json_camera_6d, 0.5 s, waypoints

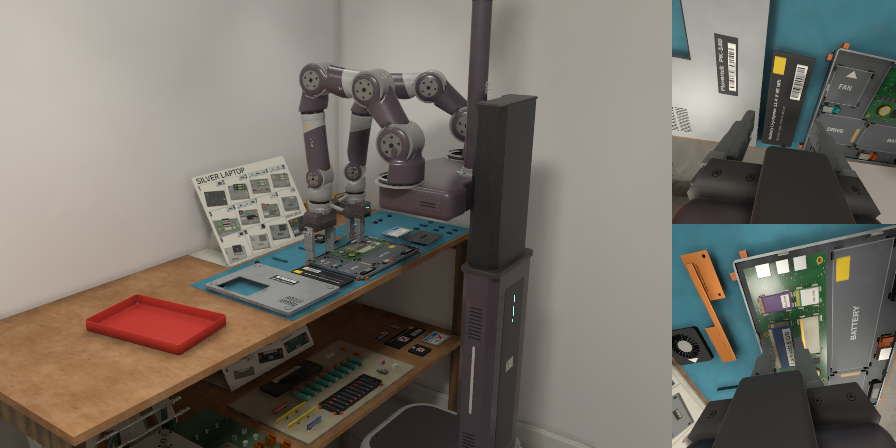R 64 42 2349, 2 96 30, 79 17 -59, 29. L -46 79 2093, 0 95 31, 62 -24 75, 80. Base. Camera 785, 0 -95 -30
{"right": {"position": [0.064, 0.042, 2.349], "rotation": [0.610, -0.243, 0.754, 0.793, 0.168, -0.586], "gripper": 0.029}, "left": {"position": [-0.046, 0.079, 2.093], "rotation": [-0.788, -0.190, 0.586, 0.616, -0.240, 0.750], "gripper": 0.080}, "base": [0.000, 0.000, 0.000]}

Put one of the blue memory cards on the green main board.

{"right": {"position": [0.062, 0.053, 2.353], "rotation": [0.610, -0.239, 0.755, 0.792, 0.170, -0.586], "gripper": 0.019}, "left": {"position": [-0.046, 0.078, 2.094], "rotation": [-0.789, -0.186, 0.585, 0.614, -0.240, 0.752], "gripper": 0.080}, "base": [0.000, 0.000, 0.000]}
